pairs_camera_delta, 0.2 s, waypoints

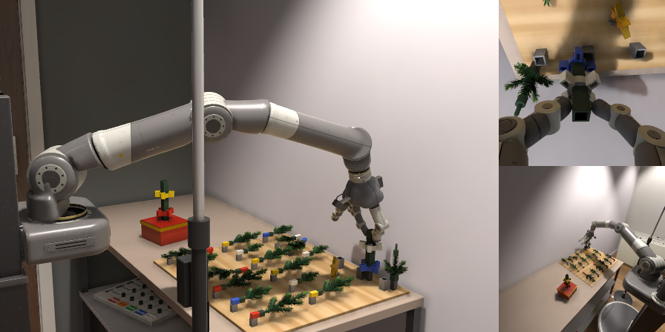R 342 186 1639, 24 88 42, -47 -27 84, 23, tips 0 -24 175, 30 125 157, 0 22 178, -30 125 157. Base. Camera 1436, 1 -98 -21

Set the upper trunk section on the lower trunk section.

position x=+0 y=+0 z=+0 grip=-7 thumb thumb_x=+0 thumb_y=+4 thumb_z=+0 index index_x=+0 index_y=-1 index_z=+1 middle middle_x=+0 middle_y=-4 middle_z=+0 ring ring_x=+0 ring_y=+0 ring_z=+1 | base forward=+0 left=+0 turn_left=+0.0
